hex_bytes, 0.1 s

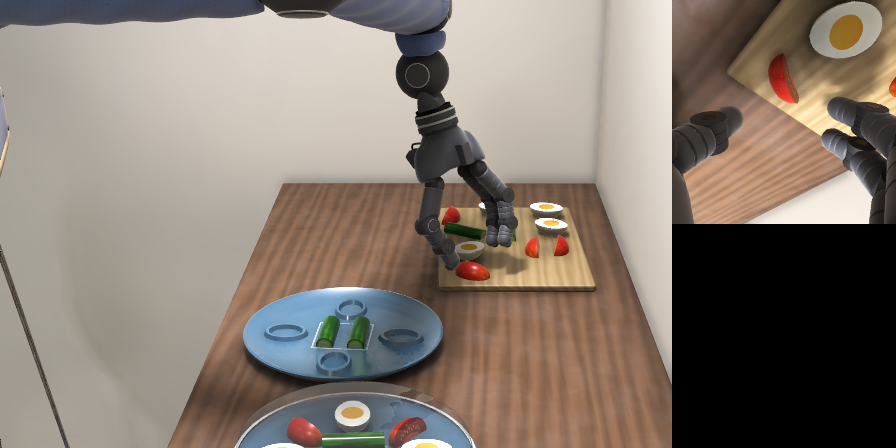R 184 611 1468, 27 94 -20, 81 -11 58, 70, tips 0 -47 176, 15 46 178, -15 45 178. Base. Camera 1529, -1 36 93, 100 3 0

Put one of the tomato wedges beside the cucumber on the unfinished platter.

8007F78058027F57FA8A4800800800800800800800800800800800800
